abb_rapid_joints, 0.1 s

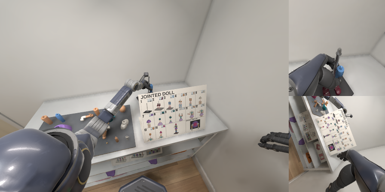R joints 91 65 -45 114 98 -101 -49, 358 -363 253, 30 -17 -94, 51 86 0, 96, tips 15 -12 123, 21 106 124, 4 106 125, -13 107 122, -28 104 102. L joints 35 50 -48 73 32 -52 64, 708 208 124, 40 -59 -71, -83 -56 0, 19, tips 16 -28 124, 25 -62 125, 7 -61 125, -10 -43 56, -22 -42 51. Torso joints 481. Base. Camera 111 29 608, 69 27 -68, 36 -93 0
T_ROB_R: MoveAbsJ [91.2,65.4,-44.8,113.8,97.8,-100.7,-49.3], vmax, fine, tool0;
T_ROB_R: g_MoveTo 96.0;
T_ROB_R: Set_thumb [14.9,-12.1,123.1];
T_ROB_R: Set_index [21.1,105.7,124.2];
T_ROB_R: Set_middle [4.0,106.3,125.3];
T_ROB_R: Set_ring [-12.5,106.7,121.6];
T_ROB_R: Set_little [-28.1,104.4,102.2];
T_ROB_L: MoveAbsJ [35.1,49.8,-48.1,72.6,32.4,-51.6,63.9], vmax, fine, tool0;
T_ROB_L: g_MoveTo 18.7;
T_ROB_L: Set_thumb [15.6,-27.9,124.3];
T_ROB_L: Set_index [24.5,-62.4,125.4];
T_ROB_L: Set_middle [6.7,-60.9,124.8];
T_ROB_L: Set_ring [-10.4,-43.3,56.2];
T_ROB_L: Set_little [-21.7,-41.6,51.3];
Set_torso [481.2];
Set_base [0.0,0.0,0.0];

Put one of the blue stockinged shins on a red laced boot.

T_ROB_R: Set_thumb [14.9,-12.0,123.1];
T_ROB_L: MoveAbsJ [35.5,49.1,-48.4,72.8,31.9,-50.6,63.2], vmax, fine, tool0;
T_ROB_L: g_MoveTo 4.2;
T_ROB_L: Set_thumb [18.1,-44.9,119.3];
T_ROB_L: Set_index [21.9,-52.8,122.5];
T_ROB_L: Set_middle [6.2,-54.0,121.9];
T_ROB_L: Set_ring [-10.6,-43.6,56.0];
T_ROB_L: Set_little [-21.2,-41.6,51.2];
Set_base [-0.1,-0.1,0.0];
